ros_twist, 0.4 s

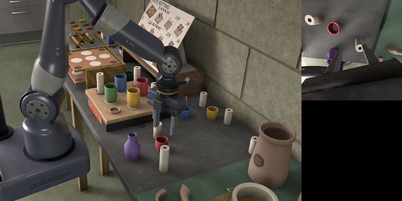R 368 -202 145, 0 1 -100, 30 -95 -1, 55. Base. Camera -187 -949 760, 48 72 -49, 84 -54 3

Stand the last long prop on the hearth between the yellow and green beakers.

twist: {linear: {x: -0.033, y: -0.062, z: -0.063}, angular: {x: 0.00, y: 0.00, z: 0.00}}
gripper: {position: 0.055}
cmd_vel: {linear: {x: 0.000, y: 0.000}, angular: {z: 0.000}}
